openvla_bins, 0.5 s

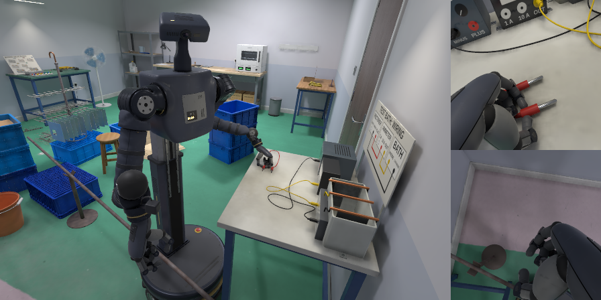R -160 288 624, 56 62 55, -50 78 -37, 11, tips 17 29 106, 17 65 108, 7 43 74, -10 41 66, -21 39 60. L 229 111 1389, -14 98 10, -95 -17 25, 3, tips 18 -33 107, 19 -59 108, 6 -43 75, -10 -40 66, -22 -39 59. Base. Camera 699, 4 -90 -44

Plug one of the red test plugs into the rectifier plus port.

128 128 128 128 128 128 29 128 128 128 128 128 128 128 128 128 128 128 128 128 128 128 149 91 110 129 99 118 0 128 127 127 128 129 126 128 128 125 128 128 125 129 127 126 128 128 128
